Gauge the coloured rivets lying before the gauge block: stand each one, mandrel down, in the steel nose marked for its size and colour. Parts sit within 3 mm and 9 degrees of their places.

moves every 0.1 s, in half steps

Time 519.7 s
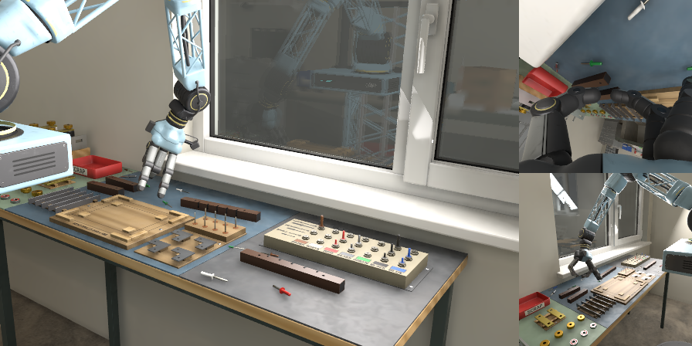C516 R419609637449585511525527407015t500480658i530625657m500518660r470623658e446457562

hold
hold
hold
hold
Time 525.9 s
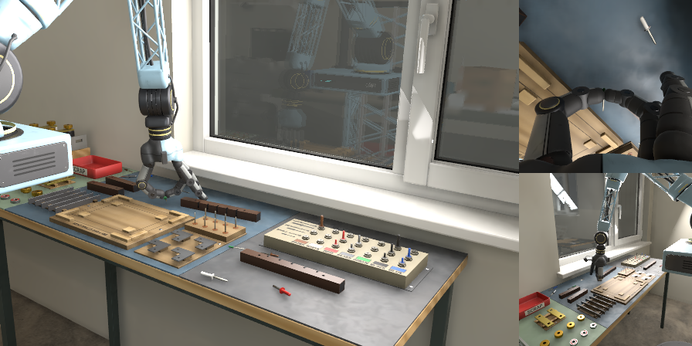C516 R438620610505599511596493528000t500486657i530600675m500507660r470602674e424443565

R551448466507514497500
R570452451508524499500
R592454437512538500500
R602458427518550499500
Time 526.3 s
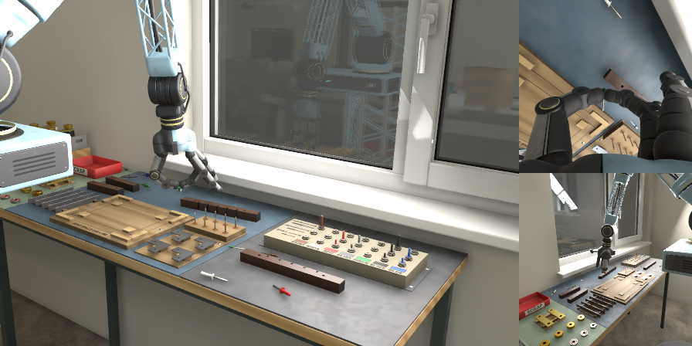C516 R452610601508598516599490512000t500486657i530599675m500507660r470602674e428434552

R607464424523556498500
R609470422525556496500
R611472422523556494500
R611476422524556492500e520488455
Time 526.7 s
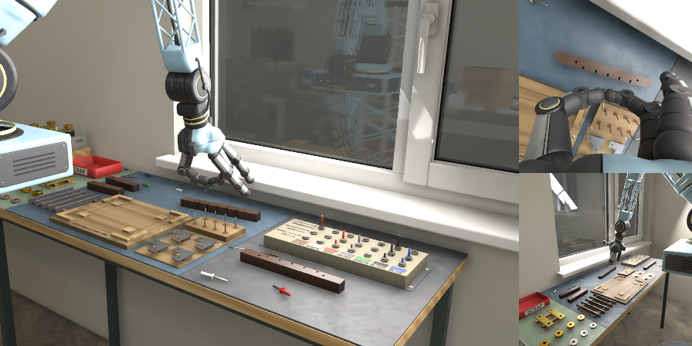C516 R474604586518595527595490471000t500486657i530599675m500507660r470602674e436430536

R611478424522556490500e514494470
R609482424521556487500e514498480
R611482422519554485500e514504490
R611484424520552481500e514510500
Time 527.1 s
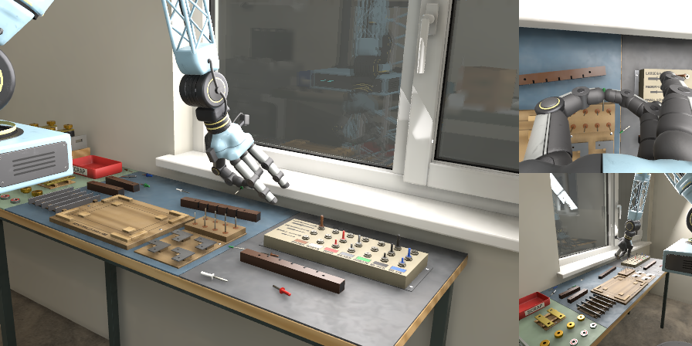C516 R497599570536588530576490436000t500486657i530599675m500507660r470602674e440429530

R611488426518550479500
R611490424514550478500
R613492425512548478500
R613494427512548476500
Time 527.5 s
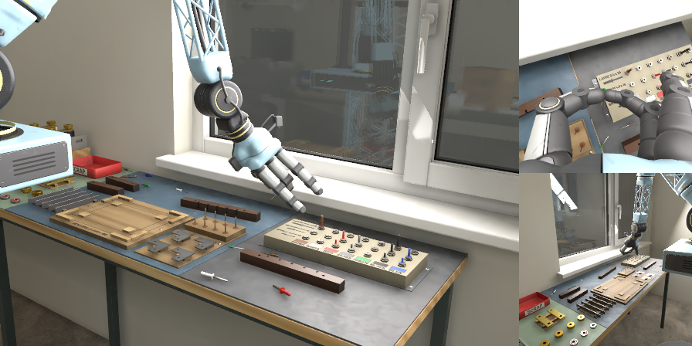C516 R517597557555580525552491415000t500486657i530599675m500507660r470602674e444433531

R613496427511546473500
R612498429507546471500e530552550
R612502429505544470500e532562559
R612506431503544470500e536572561
